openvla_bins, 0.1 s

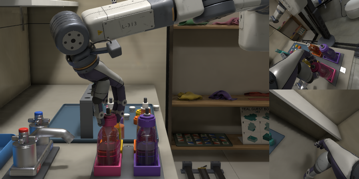R -28 -357 1735, 0 98 19, -99 -3 16, 96, tips 15 -12 123, 21 106 124, 4 106 125, -13 107 122, -28 104 102. L -59 64 953, -2 98 19, -59 15 -79, 30, tips 15 -23 124, 24 -68 125, 5 -68 125, -10 -43 56, -22 -42 50. Base. Camera 377, 0 -98 -19

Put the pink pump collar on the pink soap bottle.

128 128 128 128 128 128 255 128 128 128 128 128 128 128 128 128 128 128 128 128 128 128 128 128 128 128 159 134 39 128 128 128 128 128 128 128 128 128 128 128 128 128 128 128 128 128 128
